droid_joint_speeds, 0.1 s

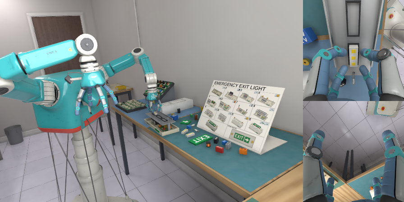R joints 96 95 -69 111 114 -101 -11, 383 -395 311, 0 1 -100, 64 77 1, 126, tips 0 -73 123, 72 0 123, 0 72 123, -72 0 123. L joints 106 60 -112 113 -79 58 -33, 426 231 93, -1 1 -100, -15 -99 0, 39, tips 0 26 123, 26 0 123, 0 -26 124, -26 0 123. Torso joints 377. Base. Camera 756 -1018 486, -26 94 -25, 97 23 -11

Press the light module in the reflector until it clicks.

[0.00, 0.00, 0.00, 0.00, 0.00, 0.00, 0.00, 0.00, 0.000, 0.000, 0.000, 0.000, 0.000, 0.000, 0.000, 0.000, 0.000, 0.000, 0.000, 0.000, 0.00, 0.00, 0.00, 0.00, 0.00, 0.00, 0.00, 0.76, 0.000, -0.025, 0.000, -0.021, 0.000, 0.000, 0.000, 0.029, 0.000, 0.026, 0.000, 0.000, 0.000, 0.000, 0.000, 0.00]
